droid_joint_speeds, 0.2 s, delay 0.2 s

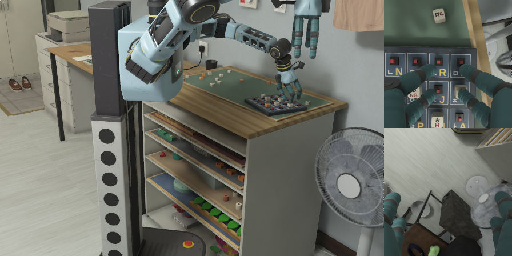R joints 145 31 -127 69 -47 104 118, 492 -242 396, 0 0 -100, 0 100 0, 112, tips 19 -66 131, 19 66 131, -19 66 131, -19 -66 131. L joints 88 67 -99 102 -112 72 -18, 528 370 60, 29 17 -94, 55 -84 2, 27, tips 19 22 131, 19 -22 131, -19 -22 132, -19 21 130. Torso joints 646. Base. Camera 377 -1387 636, -14 91 -39, 99 15 1

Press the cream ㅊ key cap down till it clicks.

[-0.01, -0.01, 0.00, -0.01, 0.00, 0.00, 0.00, 0.00, 0.000, 0.000, 0.000, 0.000, 0.000, 0.000, 0.000, 0.000, 0.000, 0.000, 0.000, 0.000, -0.01, -0.29, 0.07, -0.71, 0.11, 0.00, -0.17, 0.76, 0.000, 0.000, 0.000, 0.000, 0.000, 0.000, 0.000, 0.000, 0.000, 0.000, -0.006, -0.001, 0.001, 0.000, 0.000, 0.00]
